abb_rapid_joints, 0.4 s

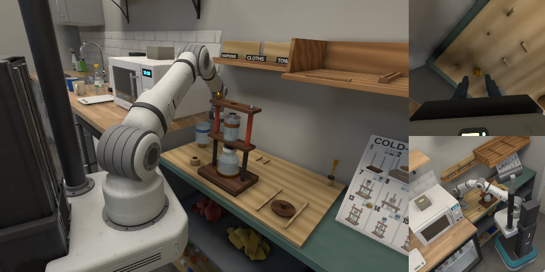R joints -42 58 64 0 58 63, 574 464 72, 0 0 -100, -36 -93 0, 38. Torso joints 491. Base. Camera -2 -472 520, 43 81 -40, 89 -46 4
MoveAbsJ [-42.0,58.0,64.3,0.2,57.7,62.9], vmax, fine, tool0;
g_MoveTo 38.2;
Set_torso [491.2];
Set_base [0.0,0.0,0.0];

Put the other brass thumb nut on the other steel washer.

MoveAbsJ [-42.0,61.1,64.1,0.2,54.8,62.9], vmax, fine, tool0;
